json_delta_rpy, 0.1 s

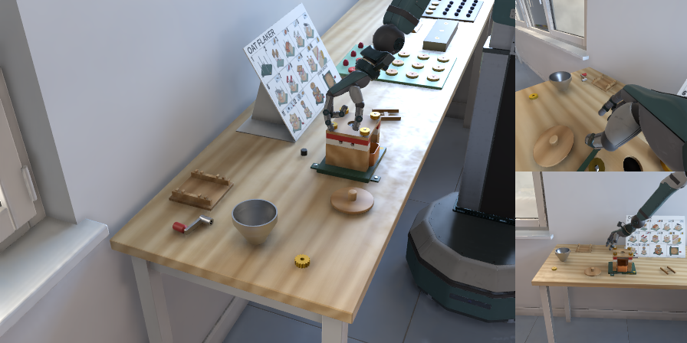R 688 -342 153, 49 23 -84, 37 -93 -4, 27, tips 15 18 125, 15 76 125, 7 43 74. Base. Camera 1891 81 849, -73 -41 -54, -46 89 -5

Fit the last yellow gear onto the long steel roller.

{"arm": {"position": {"x": 7.3, "y": 1.9, "z": -4.4}, "rotation": {"roll": -1.7, "pitch": 2.8, "yaw": 3.7}}}
